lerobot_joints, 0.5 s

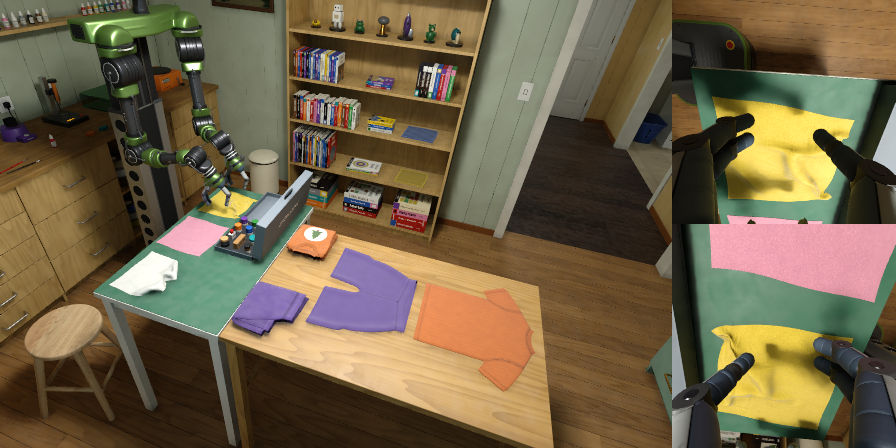R joints 5 -10 116 13 -69 160, 462 -229 862, 0 0 -100, -97 -25 0, 65, tips 0 -41 146, 12 40 147, -12 40 147. L joints -41 5 100 -25 -74 -140, 462 -53 862, 0 0 -100, 100 -3 0, 64, tips 0 41 145, 12 -40 147, -12 -40 146. Torso joints 658. Base. Camera 1446 -1533 1895, -24 78 -58, 94 33 6
{"right_j1.pos": 4.7, "right_j2.pos": -9.5, "right_j3.pos": 116.3, "right_j4.pos": 13.4, "right_j5.pos": -69.0, "right_j6.pos": 160.0, "right_grip.pos": 51, "right_thumb_x.pos": 0.0, "right_thumb_y.pos": -41.5, "right_thumb_z.pos": 145.7, "right_index_x.pos": 11.5, "right_index_y.pos": 39.9, "right_index_z.pos": 146.8, "right_middle_x.pos": -11.5, "right_middle_y.pos": 40.4, "right_middle_z.pos": 147.2, "left_j1.pos": -41.3, "left_j2.pos": 5.4, "left_j3.pos": 100.3, "left_j4.pos": -25.3, "left_j5.pos": -74.5, "left_j6.pos": -140.4, "left_grip.pos": 51, "left_thumb_x.pos": 0.0, "left_thumb_y.pos": 40.9, "left_thumb_z.pos": 145.4, "left_index_x.pos": 11.5, "left_index_y.pos": -40.0, "left_index_z.pos": 146.6, "left_middle_x.pos": -11.5, "left_middle_y.pos": -40.1, "left_middle_z.pos": 146.3, "t1.pos": 658.1, "forward.pos": 0.0, "left.pos": 0.0, "turn_left.pos": 0.0}

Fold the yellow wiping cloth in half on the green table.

{"right_j1.pos": 2.9, "right_j2.pos": -9.4, "right_j3.pos": 110.1, "right_j4.pos": 12.1, "right_j5.pos": -63.0, "right_j6.pos": 161.0, "right_grip.pos": 51, "right_thumb_x.pos": 0.0, "right_thumb_y.pos": -41.2, "right_thumb_z.pos": 145.7, "right_index_x.pos": 11.5, "right_index_y.pos": 40.0, "right_index_z.pos": 147.0, "right_middle_x.pos": -11.5, "right_middle_y.pos": 40.0, "right_middle_z.pos": 147.2, "left_j1.pos": -40.8, "left_j2.pos": 5.6, "left_j3.pos": 93.9, "left_j4.pos": -24.5, "left_j5.pos": -68.1, "left_j6.pos": -140.1, "left_grip.pos": 51, "left_thumb_x.pos": 0.0, "left_thumb_y.pos": 40.3, "left_thumb_z.pos": 145.2, "left_index_x.pos": 11.5, "left_index_y.pos": -40.1, "left_index_z.pos": 146.6, "left_middle_x.pos": -11.5, "left_middle_y.pos": -40.2, "left_middle_z.pos": 146.2, "t1.pos": 658.1, "forward.pos": 0.0, "left.pos": -0.1, "turn_left.pos": 0.0}
